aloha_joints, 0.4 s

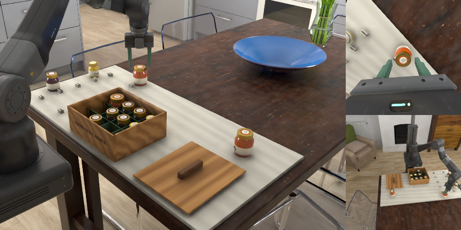R joints -28 64 46 0 69 -25, 699 262 105, 0 0 -100, 80 -61 0, 63. Torso joints 447. Base. Camera -188 -888 697, 59 63 -50, 74 -67 2
[-0.484, 1.115, 0.809, -0.001, 1.211, -0.436, 0.57, 0.447, 0.000, 0.000, 0.000]

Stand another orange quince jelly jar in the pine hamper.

[-0.484, 1.137, 0.809, -0.002, 1.192, -0.436, 0.21, 0.447, 0.000, 0.000, 0.000]
